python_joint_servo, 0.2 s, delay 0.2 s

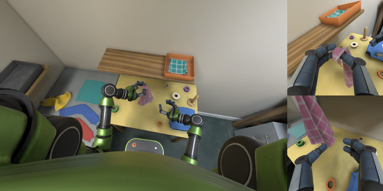R joints 14 -27 118 72 -92 17, 411 -97 241, 75 52 -41, 57 -82 0, 41, tips 0 -30 146, 12 28 147, -12 29 147. L joints 2 -13 129 59 -98 21, 472 55 351, 74 -58 -35, -68 -62 -39, 0, tips 0 4 141, 12 -6 145, -12 -4 144. Torso joints 751. Base. Camera 94 8 957, 45 6 -89, 13 -99 0
right.servo_j([0.247, -0.463, 2.061, 1.256, -1.607, 0.295])
right.gripper.move(0.041)
right.move_thumb(0.000, -0.030, 0.146)
right.move_index(0.012, 0.028, 0.147)
right.move_middle(-0.012, 0.029, 0.147)
left.servo_j([0.031, -0.231, 2.258, 1.033, -1.707, 0.364])
left.gripper.move(0.000)
left.move_thumb(0.000, 0.004, 0.141)
left.move_index(0.012, -0.006, 0.145)
left.move_middle(-0.012, -0.004, 0.144)
torso.move(0.751)
base.move(0.000, 0.000, 0.000)

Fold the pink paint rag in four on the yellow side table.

right.move_thumb(0.000, -0.029, 0.146)
right.move_index(0.012, 0.029, 0.147)
right.move_middle(-0.012, 0.028, 0.147)
left.servo_j([0.090, -0.190, 2.154, 1.166, -1.758, 0.200])
left.move_thumb(0.000, -0.010, 0.133)
left.move_index(0.012, 0.007, 0.138)
left.move_middle(-0.012, 0.007, 0.139)
base.move(0.000, 0.000, 0.001)
